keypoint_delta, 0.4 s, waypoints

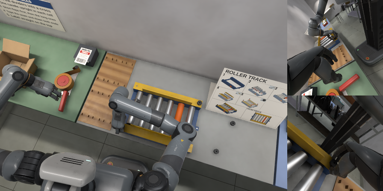R -126 1136 263, 0 100 -1, -22 -1 -98, 28, tips 17 24 123, 25 68 125, 6 68 124, -13 41 67. L -489 1012 391, 0 100 1, -98 0 21, 43, tips 17 -17 124, 26 -76 125, 6 -76 125, -13 -40 66. Base. Camera 1221, -1 93 36, 100 1 0

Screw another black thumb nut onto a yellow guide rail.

R502502499498500494501500509t500506500i500499500m500499500r500500500 L502500499503499500494499502t500500500i500500500r500500500 B500500500
